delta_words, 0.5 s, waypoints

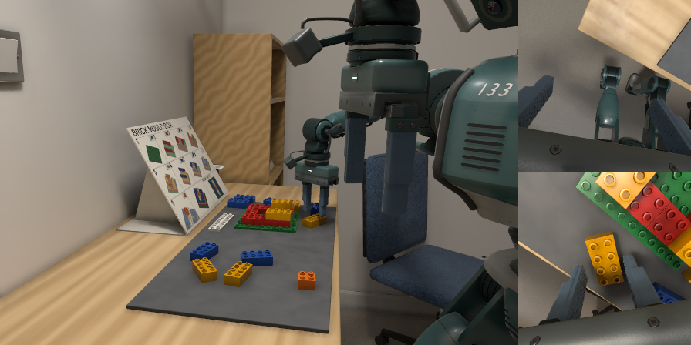R 153 315 1066, 1 100 1, -68 0 73, 42. L 117 96 417, 0 100 0, -8 0 100, 110. Base. Camera 368, 0 20 98, 100 -2 0

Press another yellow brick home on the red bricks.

R right 1 down 3 near 1 ccw 1 L right 0 B500500500
